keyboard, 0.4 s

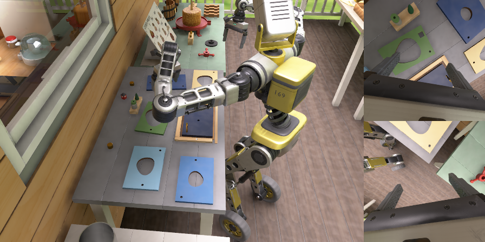R 274 782 1512, -14 98 -14, -69 0 72, 110. L -91 781 1120, -17 96 23, 81 0 59, 110. Base. Camera 956, -1 67 74, 100 2 0

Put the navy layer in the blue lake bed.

B 0 0 14.1
